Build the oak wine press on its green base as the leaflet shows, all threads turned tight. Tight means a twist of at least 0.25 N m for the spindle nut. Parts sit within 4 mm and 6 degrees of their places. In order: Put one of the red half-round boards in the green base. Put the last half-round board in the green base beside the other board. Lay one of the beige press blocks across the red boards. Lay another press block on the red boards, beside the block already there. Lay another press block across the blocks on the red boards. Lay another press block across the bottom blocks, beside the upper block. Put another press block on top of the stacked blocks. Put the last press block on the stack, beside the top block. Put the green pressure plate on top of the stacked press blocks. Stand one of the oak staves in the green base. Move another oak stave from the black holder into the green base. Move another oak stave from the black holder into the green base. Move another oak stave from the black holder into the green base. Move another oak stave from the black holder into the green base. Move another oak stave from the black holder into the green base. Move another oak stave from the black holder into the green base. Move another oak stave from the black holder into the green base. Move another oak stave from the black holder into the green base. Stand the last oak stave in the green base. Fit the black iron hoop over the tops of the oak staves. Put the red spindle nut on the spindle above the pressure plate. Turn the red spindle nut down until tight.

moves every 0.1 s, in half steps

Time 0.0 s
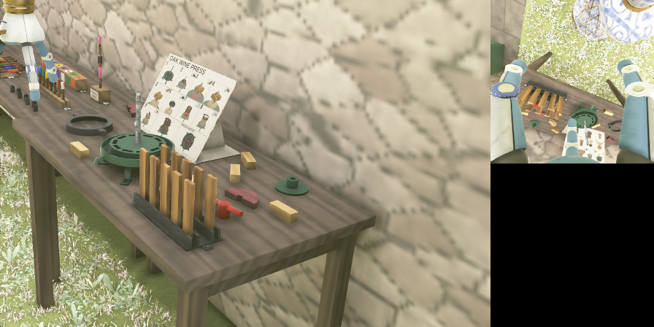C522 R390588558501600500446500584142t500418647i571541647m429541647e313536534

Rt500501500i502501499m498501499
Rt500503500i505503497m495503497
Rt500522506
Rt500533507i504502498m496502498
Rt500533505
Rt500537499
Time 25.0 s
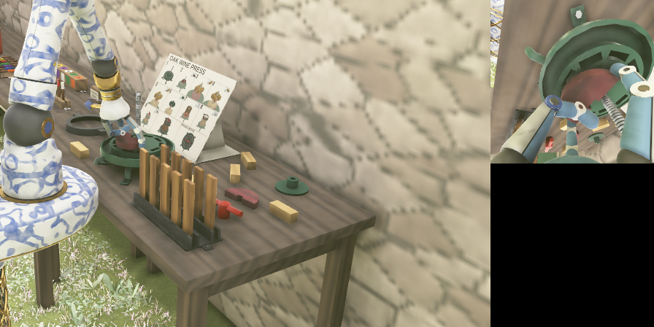C522 R419663675517598513578479559098t500528602i562535646m437535646e393542614

R505498517495500506500
R507500521495500506500
R506506519495500506500
R504510513497500505500
R502508508
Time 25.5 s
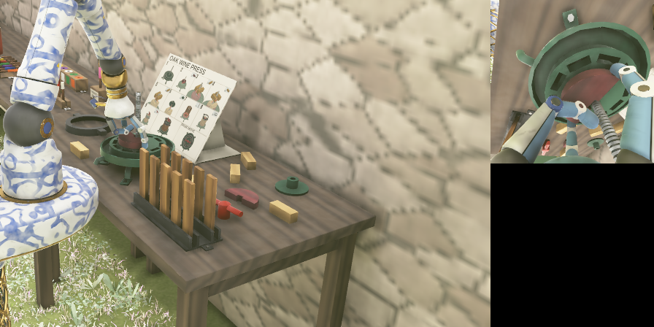C522 R420665680512599509579486560098t500528602i562535646m437535646e397545619

R501504502
hold
hold
hold
Rt500500499i507504500m493504500
Ri506504500m494504500
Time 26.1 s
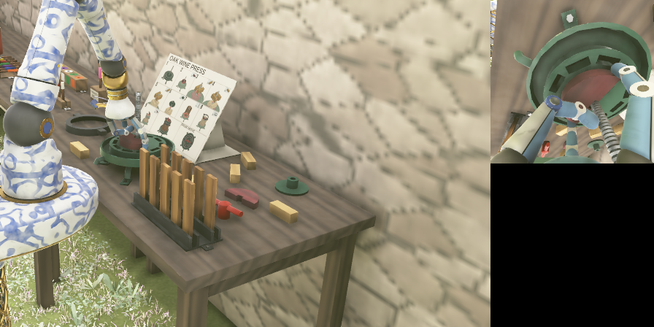C522 R420665680511599509579485560102t500528601i564537647m435536646e397545620

Rt500501500i507504499m493504499
Rt500500501i508504498m493504498
Ri507504498m494504498
Rt500499498i506504498m495504499
Rt500499497i504503499m496503499
Rm498502500
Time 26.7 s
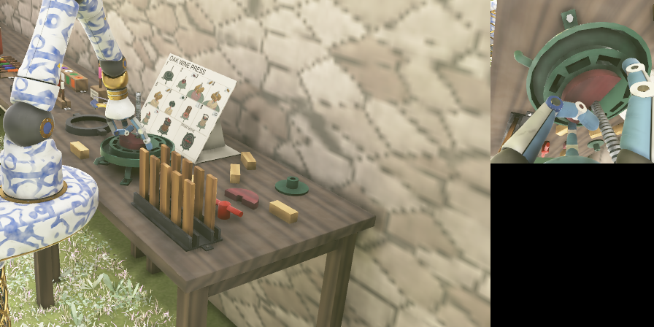C522 R420665680511599509579485560120t500527599i577544644m423544644e397545620

hold
hold
R499494498
R497484497t500500501
R491466492
R488454483t500501501
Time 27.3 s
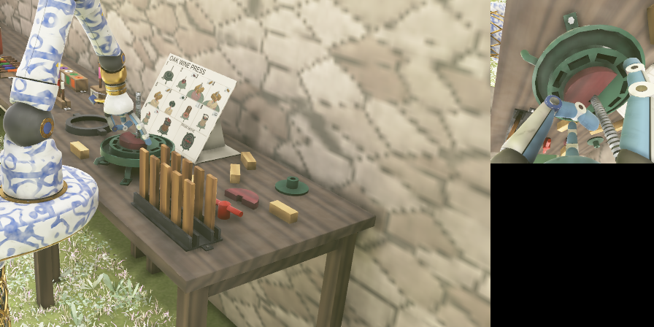C522 R419660679512599509579485560120t500527599i576544644m424544644e396544617

R496460449t500501501
R515476415t500501502
R543494403
R565506406498502501500
R587510424497508503500t500499498
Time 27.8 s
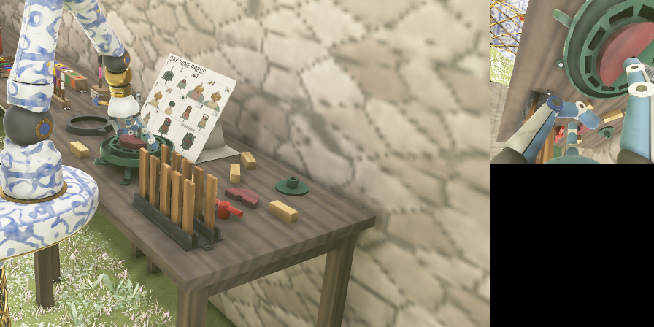C522 R429657657511599509580486559121t500528602i576544644m424544644e393538601

R601512443495514506500t500499497
R611514461494520508500
R617514471494526508500
R619514484492530509500
R619514492492532509500
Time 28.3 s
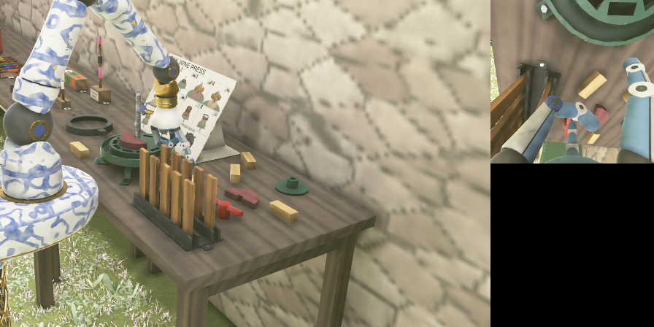C522 R460660648503600502592496540120t500527599i576544644m424544644e408543607

R618514496492532507500t500500501
R617514499490534507500
R618516501490534507500
R618518502489534506500t500501502
R618518501489534506500
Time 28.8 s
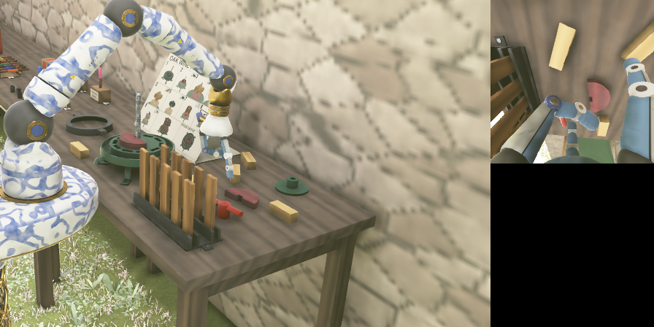C522 R492665647494600492599507508121t500528601i576544644m424544644e431560618

R618518501489534506500t500501502
R613522498489534504500
R599524496488534502500t500499498
R570522495490526501500t500499497
R541520496494516500500
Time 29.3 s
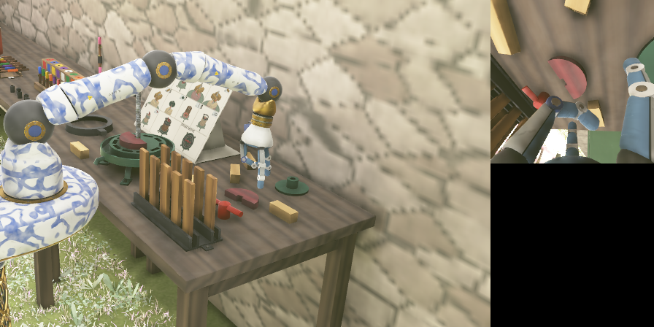C522 R517670645486598485597511480120t500528599i576544644m424544644e452592622

R518510498
hold
hold
R498500501500500500500t500500501
Rt500497509
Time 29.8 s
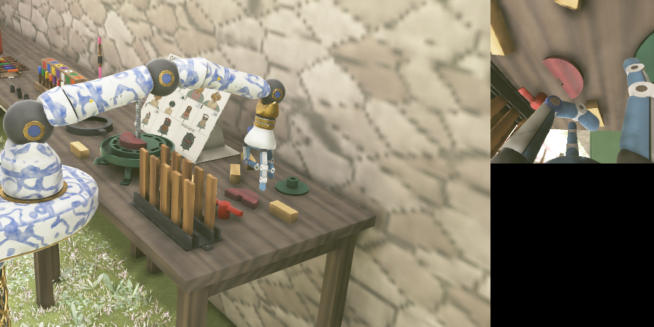C522 R518671645486598484597510478120t500528600i576544644m424544644e454597622

Rt500486526
R500498500t500480532
Rt500483519
Rt500481514
Rt500466521
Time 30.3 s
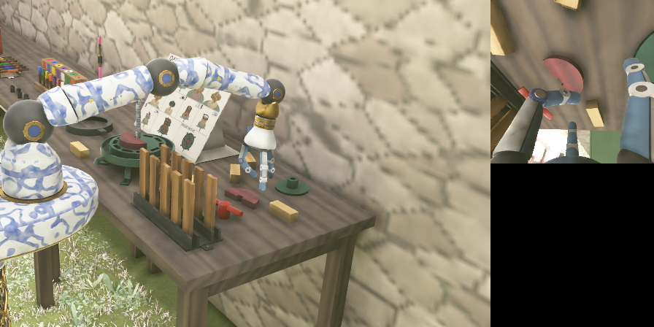C522 R518671645486598484597510478103t500502635i576544644m424544644e454597622

Rt500468517
Rt500467511
Rt500468504
Rt500468501
Rt500467498
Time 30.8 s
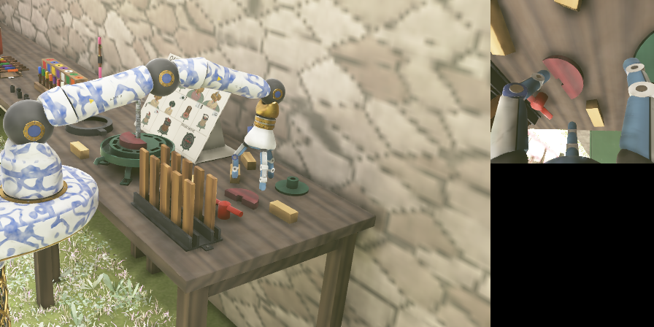C522 R518671645486598484597510478137t500447651i576544644m424544644e454597622

Rt500473496
Rt500480496
Rt500487498i495497503
Rt500487496i492495503
Rt500490497i478487508
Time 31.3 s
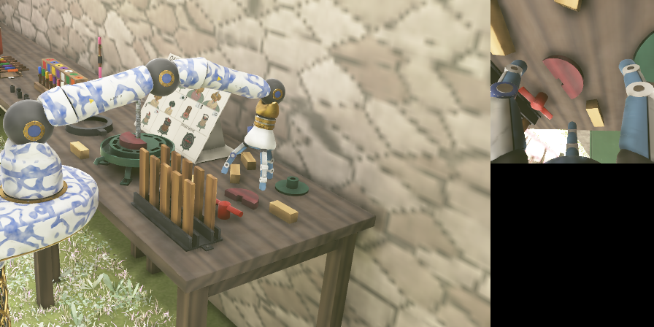C522 R518671645486598484597510478142t500416646i570541647m424544644e454597622

Ri478487507
Ri478487505
Ri477487502
Ri477487500
Ri478487498
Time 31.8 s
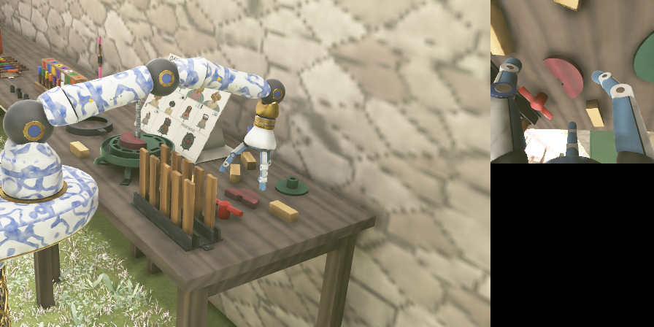C522 R518671645486598484597510478128t500412644i535520653m424544644e454597622

Ri478487496
Ri479488494
Ri479488492
Ri480489490
Ri481489488
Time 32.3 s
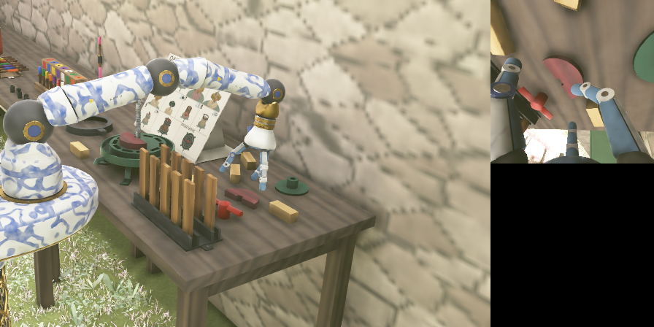C522 R518671645486598484597510478104t500412644i503502643m424544644e454597622

Ri493496496
Ri490494490
Rt500499500i487493487
Rt500498499i488493486
Rt500498499i491495488
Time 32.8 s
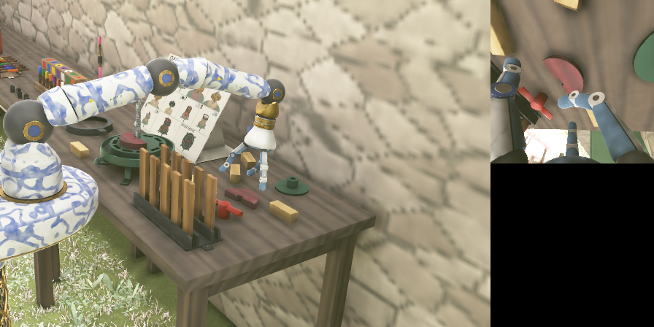C522 R518671645486598484597510478114t500411644i486492626m424544644e454597622

Rt500498499i495497490
Ri497498492
Ri498499492
Ri499499492
Ri499499492
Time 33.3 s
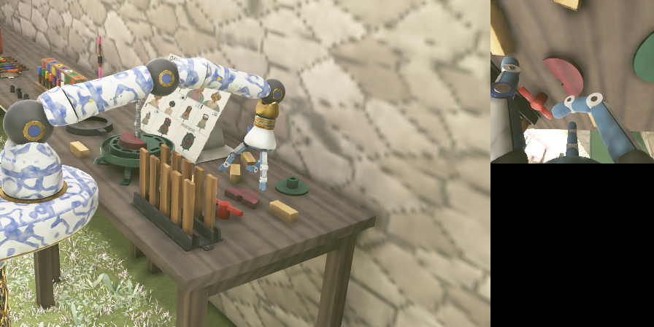C522 R518671645486598484597510478118t500409643i481489612m424544644e454597622

Ri500500492
Ri500500493
Ri500500493
R500502500i501500492
R500508500i501501493
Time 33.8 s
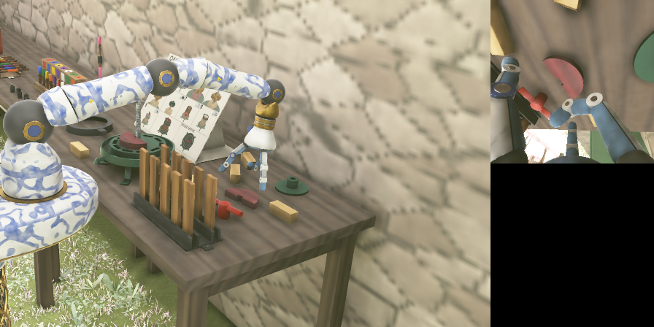C522 R518672645486598484597510478118t500409643i482489600m424544644e454597622

R498518501i501501494
R499536503
R499550503i500500498
R498554501
R498548501
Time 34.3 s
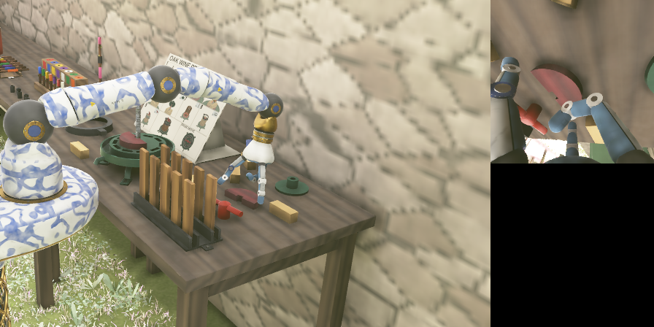C522 R518683646486598484597510478118t500409643i482490596m424544644e455602623

R498532501
R500514500
R500506500
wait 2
R500498500
hold
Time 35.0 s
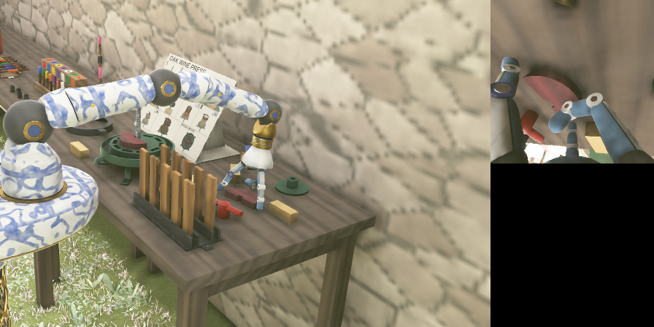C522 R518686646486598484597510478118t500409643i482490596m424544644e455604623

hold
Rt500514503m505497501
hold
Rt500515502m506497501
Rt500513501m507496502
Rm508496501
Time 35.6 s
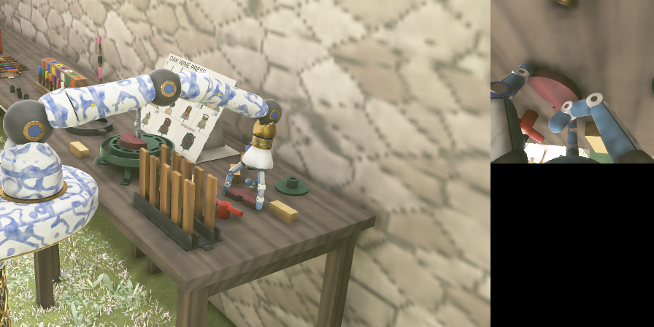C522 R518686646486598484597510478097t500430647i482490596m432539646e455604623

Rt500508500m507496501
Rt500508500m507495501
Rt500509500m508493501
Rt500509500m509491501
Rt500509501
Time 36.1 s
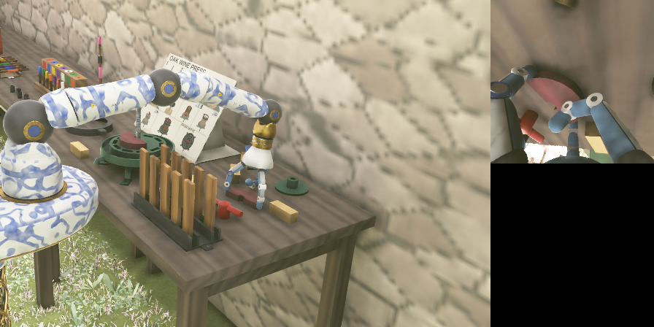C522 R518686646486598484597510478093t500433646i482490596m436540645e455604623

Rt500513500
hold
R500498500
R500492500
R500482500
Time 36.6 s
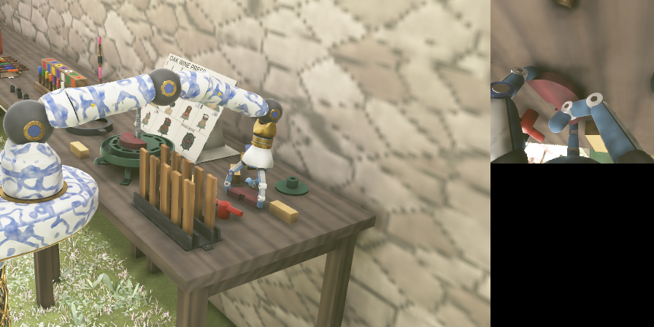C522 R518685646486598484597510478093t500436645i482490596m434542644e455604623

R500464500
R493446504
R465438523500502500500
R437440545500504500500
R416448558500506500500
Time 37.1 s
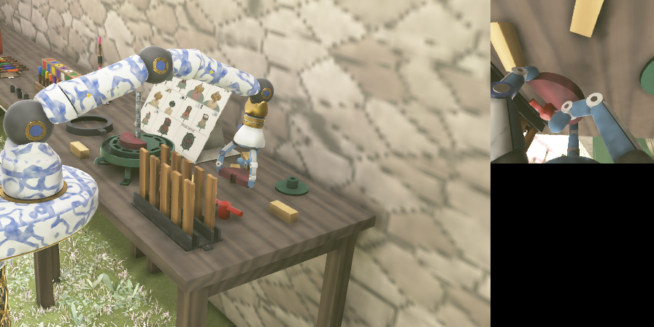C522 R509671653487598485597510476093t500436645i482490596m434542644e449590626

R407458565498506501500
R404466568499506503500
R402472569501506502500
R402476569500508500500
R400478569498508501500
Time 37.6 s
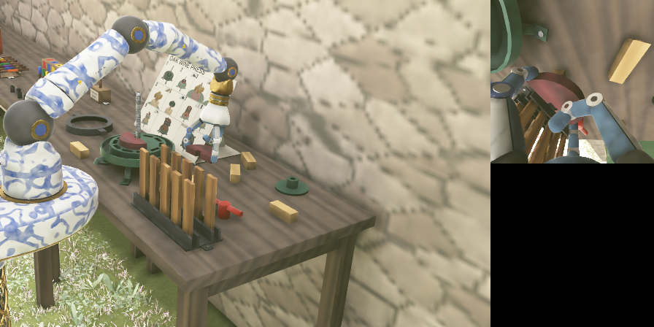C522 R482663671486598486595509470093t500436645i482490596m434542644e432574633

R402484569499506503500
R402488567501506502500
R400490567501508502500
R399494565500508500500
R402502562500506500500
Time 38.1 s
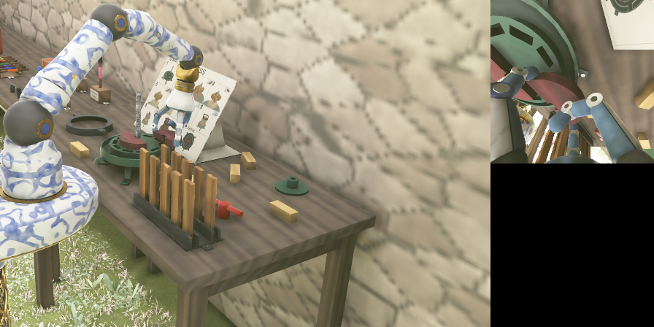C522 R454661690485598487593509464093t500436645i482490596m434542644e418569640

R410506554501504502500
R431510534
R457512516500502500500
R478506505
hold
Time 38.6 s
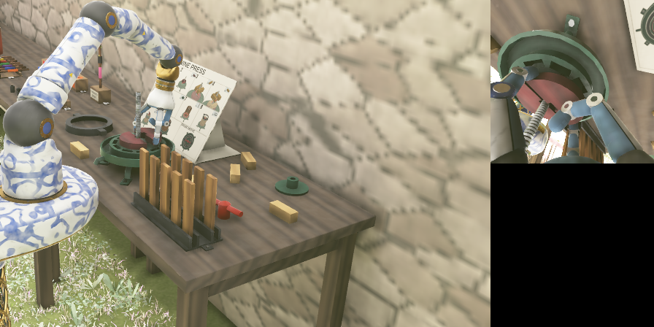C522 R440663697484598487592510462093t500436645i482490596m434542644e410568643

hold
R502500499
hold
R497500497499500503500
R492502494497502505500
R487510492497502505500
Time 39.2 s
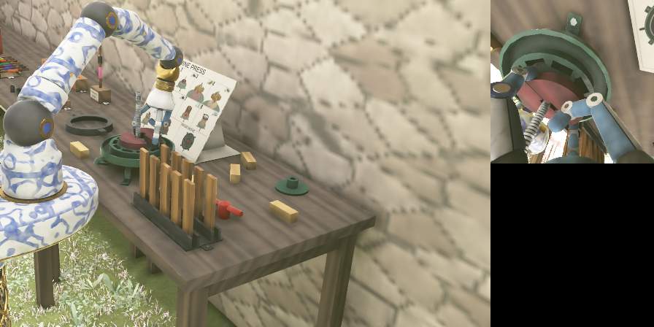C522 R440664696482597486591511461093t500436645i482490596m434542644e411568643

R484516490497502505500
R490514495
R497508499
hold
hold
Rt500489501m493503499
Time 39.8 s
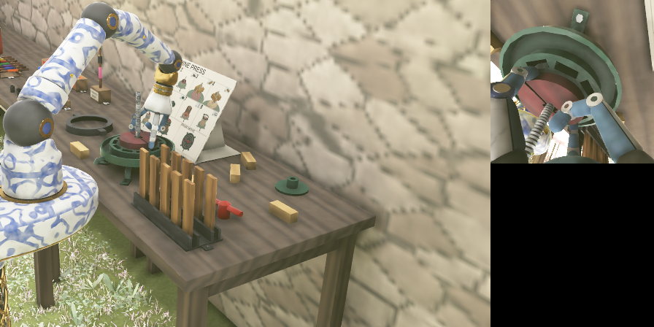C522 R437666695480597485591513460093t500436645i482490596m434542644e411569644

Rm494501500
Rt500489501m494500500
R499500498t500487498m496501500
Rt500488497m497501500
Rt500491498m497501500
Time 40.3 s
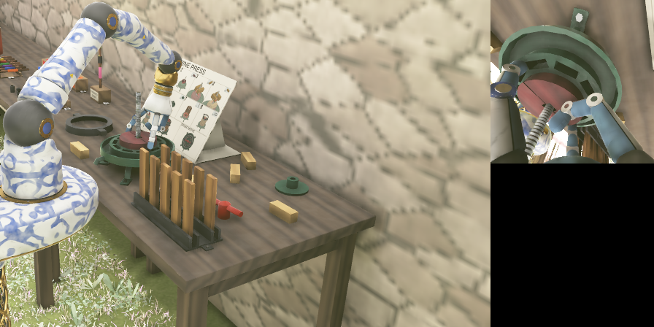C522 R437667695480597485591513460111t500417645i482490596m425544643e411569644

hold
hold
hold
R503494501
R505484503
R509466508
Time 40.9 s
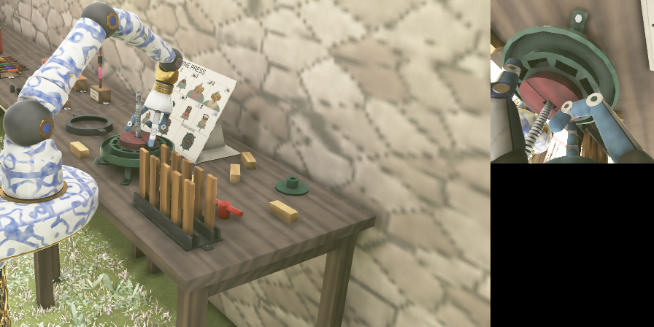C522 R438664695480597485591513460115t500413644i482490596m424544643e411568643

R516452512502498499500
R535460512506478498500t500499500
R556474510511456496500
R565488507515440495500
R566496502517432493500
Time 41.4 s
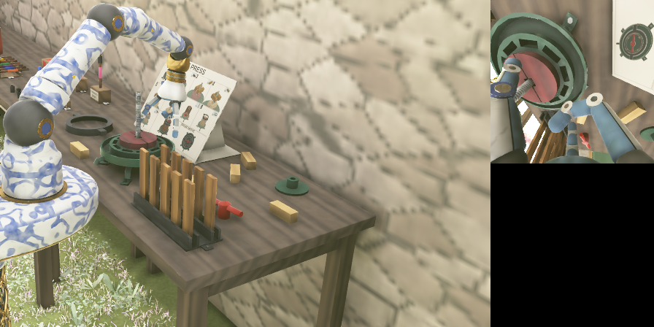C522 R451656698488599489599512496116t500412644i482490596m424544643e415569642

R567500500513428489500
R566504498512428490500
R566506498511426488500t500499499
R568508497508426487500
R566508498504428486500
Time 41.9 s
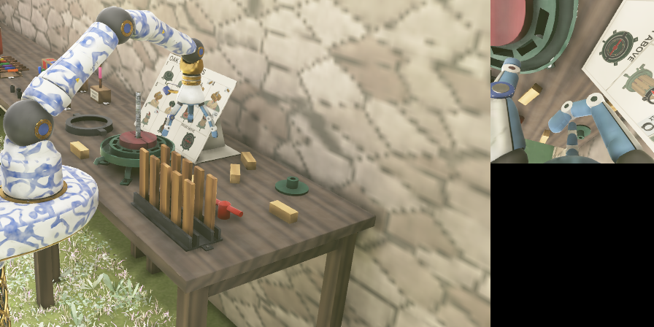C522 R470658698504600495579499562116t500411643i482490596m424544643e422570638

R566512498502428487500
R565512498502426485500
R563512501499426484500
R562514504496428482500
R563516505494428481500t500499500
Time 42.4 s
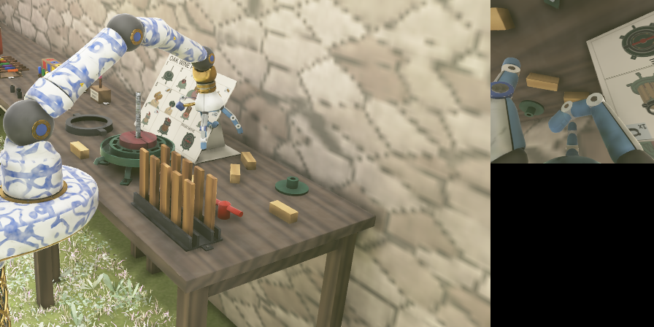C522 R489662698520598502521494598116t500411643i482490596m424544643e429574636

R561518508491428480500
R561520512489428478500
R558520517485430478500
R554522519485430478500
R548524525483432478500
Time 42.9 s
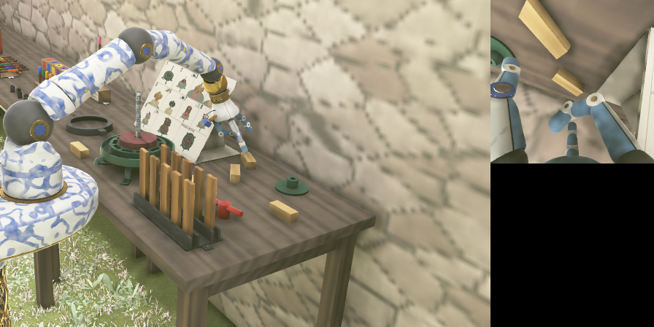C522 R505667702536593508455510589117t500410643i482490595m424544643e435581636

R541524525483440478500
R530524522488460483500
R517520515495480491500
R509510508499492496500
R503504501
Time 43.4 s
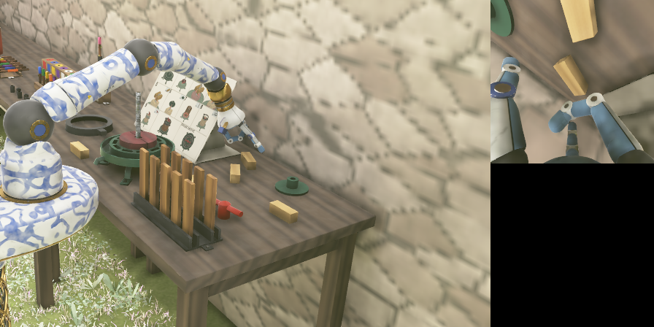C522 R511672707542590511435522573117t500410643i482490595m424544643e438589639

hold
hold
Rt500509503m505497503
Rt500516504m508495503
hold
Rt500508501m506497501
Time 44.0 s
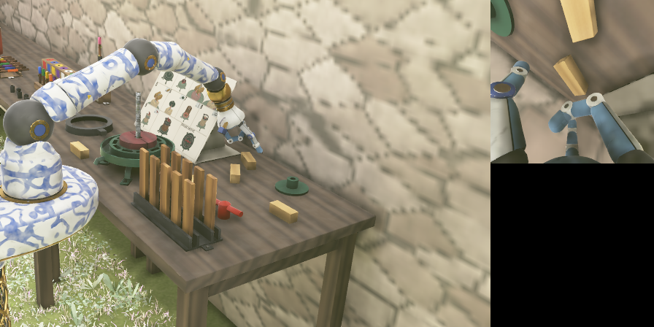C522 R511672707543590511435522573102t500424647i482490595m431540646e437589639

Rm506497501
Rt500502499m505497500
hold
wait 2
R498508501
R498518501
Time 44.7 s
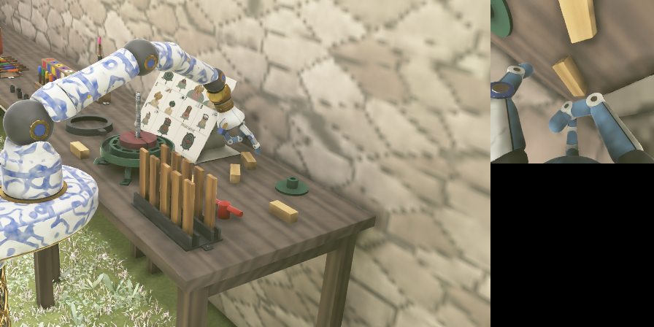C522 R511673707543590511435522573095t500427646i482490595m437536647e437589639

R497536499500498500500
R497550499
R497552499
R499546498
R499530498t500501500
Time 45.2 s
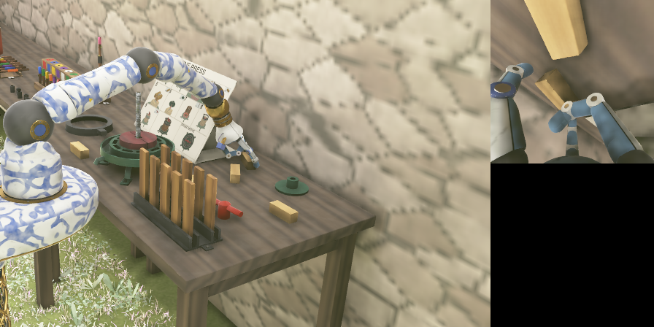C522 R511686706542590511434522572095t500427646i482490596m437536647e438595641

R500514500
R498506501t500502500
hold
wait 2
Rt500509501m514492502
Rt500512502
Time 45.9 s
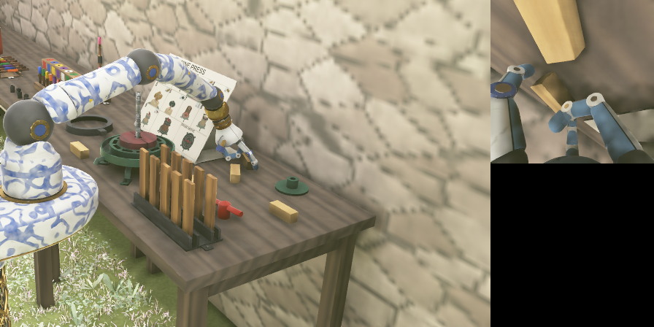C522 R510687707543590511434522572090t500431646i482490595m440535647e439596641

Rt500511502m513493501
Rt500508500m509495499
Rt500505499
Rt500502499m506496498
Rt500500499m507494498
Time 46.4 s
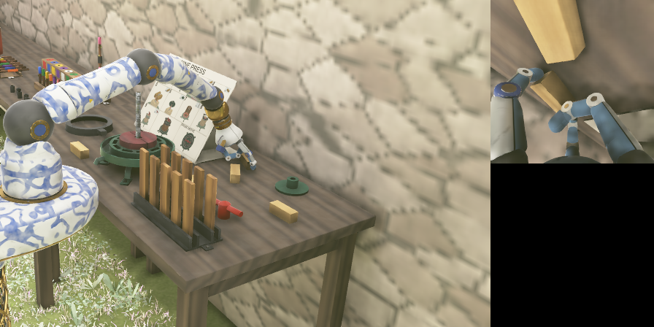C522 R510687707543590511434522572073t500442647i482490595m454528647e439596641

Rm508492498
Rm508490497
Rm507489498
Rm506489500
hold
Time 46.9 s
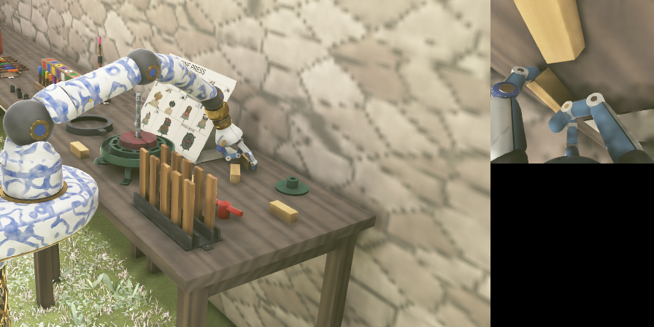C522 R510687707542590511434522572072t500437646i482490595m458524645e439596641

R500498500
R500492500
R500480500
R500460500
R496438495500502500500
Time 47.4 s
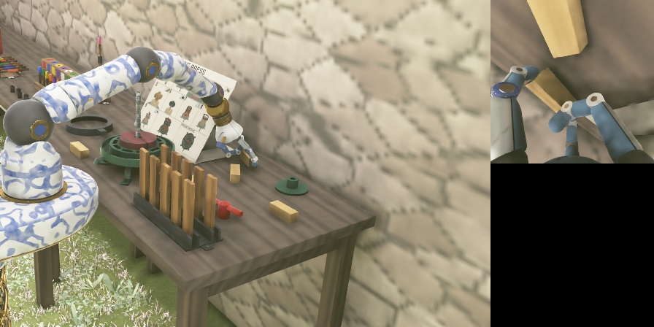C522 R510682707543590511434522572073t500436646i482490595m458523646e438594640

R483424474499518504500
R464420453501538508500
R441424452499548511500
R423434461499552509500
R409446483498554507500
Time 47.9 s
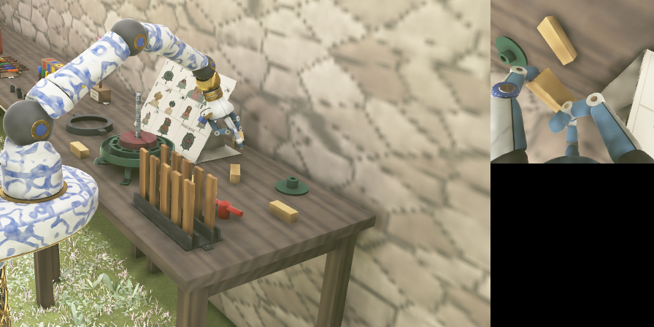C522 R498663697539592499460518590073t500436646i482490595m458523646e429575637

R398454503497554505500
R393464519495552504500
R389472529494550502500
R387482536496548499500
R385488541496544499500
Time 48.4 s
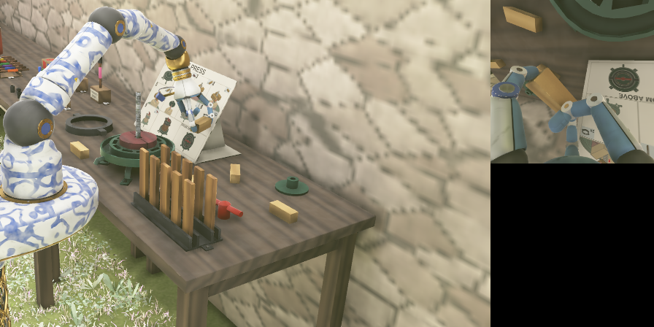C522 R469654701532593480506519598073t500436646i482490595m458523646e414572644

R384492539495542497500
R381500534494542495500
R379506523494540494500
R378512511494536495500
R385518488497524497500
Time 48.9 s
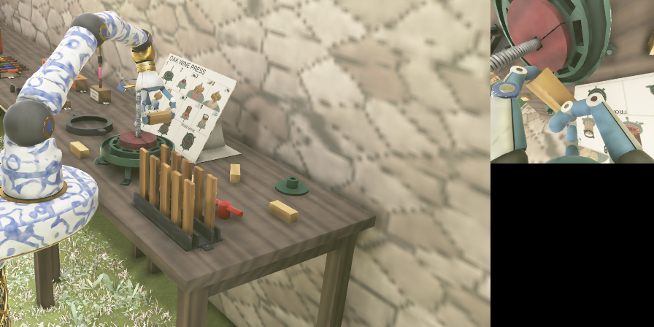C522 R436654709526590466542521588073t500436646i482490595m458523646e400578654

R398522469497512497500
R432522463497506499500
R464518467
R488508481
R498500492501500502500
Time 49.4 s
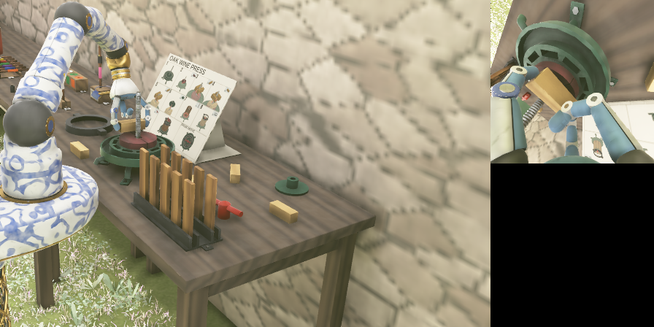C522 R420659701525590463548522585073t500436646i482490595m458523646e392571651

R500500500
hold
R502500499
R505500496
R508502493502502499500
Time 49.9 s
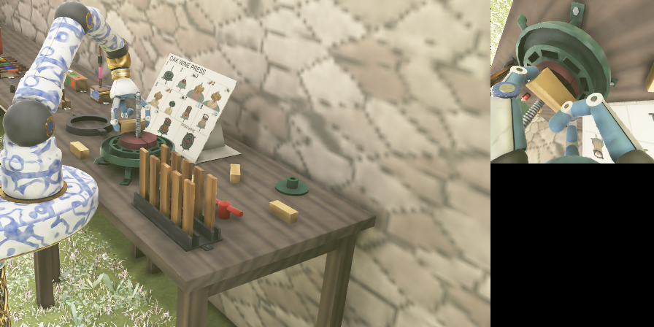C522 R421659701525590463548522585073t500436646i482490595m458523646e392570650

R513508488504504499500
R512512486506504498500
R508510491
R503506497
hold
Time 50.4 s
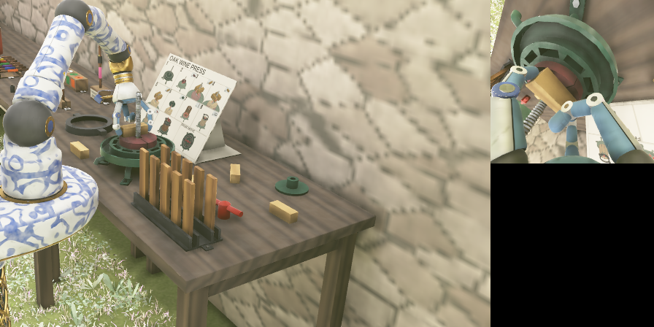C522 R423661698525591466550519585073t500436646i482490595m458523646e393568649

R500502500
hold
hold
Rt500500499m490506500
Rt500492497m481511499
Rt500487494m479512497
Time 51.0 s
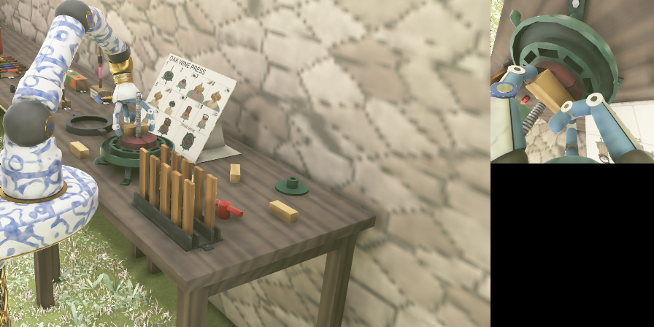C522 R423662698525591465550519585085t500432644i482490595m446530646e393569649

Rt500494497m484510498
Rt500504501m493505500
Rt500507504
Rm502500502
Rt500501502
